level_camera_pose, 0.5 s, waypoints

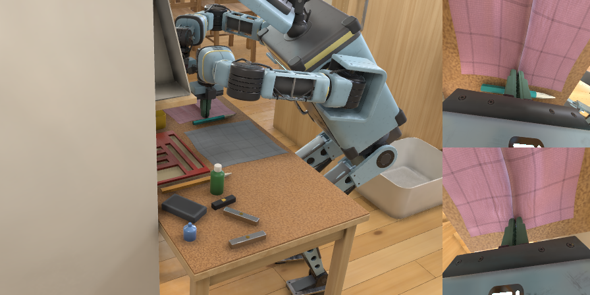R -118 782 1789, 3 100 -6, -88 0 -47, 4. L -23 782 1600, -2 100 7, 89 -1 46, 3. Base. Camera 796, 2 50 87, 100 -4 0
R470695697503600494412500453004 L494695650498600507589499546003 B500500500

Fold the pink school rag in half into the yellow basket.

R470694698504600494412501453000 L494693650497600507589499546006
